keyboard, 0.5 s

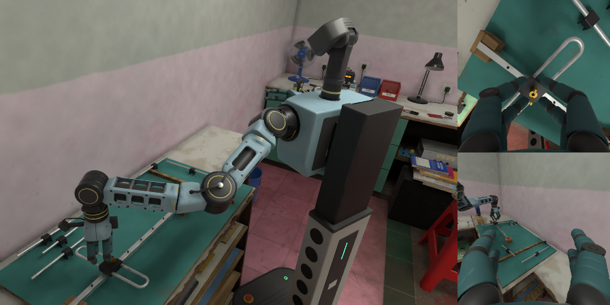R 239 435 1329, -92 7 -39, -40 -12 91, 112, tips 19 -66 131, 19 66 131, -19 66 131, -19 -66 131. L -290 687 642, 0 100 0, -25 0 97, 18, tips 19 17 131, 19 -17 131, -19 -16 131, -19 16 131. Base. Camera 804, 4 47 88, 100 -9 0

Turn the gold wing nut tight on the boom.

L> d17 r2 s11 q64 x1
